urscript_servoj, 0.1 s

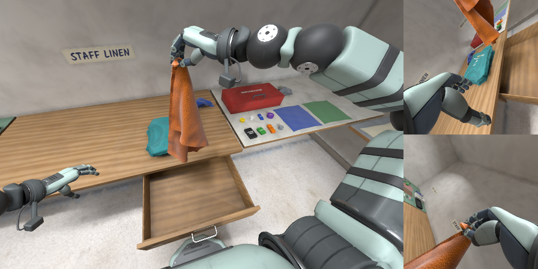R joints 144 53 73 113 24 -3 -51, 496 -57 1392, 48 51 -71, 48 52 71, 0, tips 15 39 102, 22 48 105, 3 48 105, -10 44 102. L joints 147 98 47 123 58 -8 -97, 420 322 1053, 15 -11 -98, -77 61 -19, 71, tips 12 2 104, 18 -81 106, 3 -81 105, -11 -81 102. Torso joints 797. Base. Head -15 48. Camera 129 -18 1529, 64 -18 -74, -26 -97 0
servoj([2.5209, 0.9190, 1.2768, 1.9658, 0.4251, -0.0576, -0.8956]) # right
rq_move(255) # right
set_thumb([0.015, 0.039, 0.102]) # right
set_index([0.022, 0.048, 0.105]) # right
set_middle([0.003, 0.048, 0.105]) # right
set_ring([-0.010, 0.044, 0.102]) # right
servoj([2.5705, 1.7183, 0.8130, 2.1552, 1.0072, -0.1474, -1.6867]) # left
rq_move(32) # left
set_thumb([0.012, 0.002, 0.104]) # left
set_index([0.018, -0.081, 0.106]) # left
set_middle([0.003, -0.081, 0.105]) # left
set_ring([-0.011, -0.081, 0.102]) # left
set_torso([0.797])
set_base([0.000, 0.000, 0.0000])
set_head([-0.2630, 0.8382])

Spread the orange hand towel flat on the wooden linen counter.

servoj([2.5211, 0.9203, 1.2766, 1.9661, 0.4248, -0.0581, -0.8961]) # right
set_thumb([0.017, 0.058, 0.091]) # right
set_index([0.017, 0.033, 0.098]) # right
set_middle([0.003, 0.041, 0.102]) # right
servoj([2.5705, 1.7201, 0.8150, 2.1544, 1.0119, -0.1485, -1.6877]) # left
set_base([0.000, 0.000, 0.0002])
set_head([-0.2637, 0.8352])
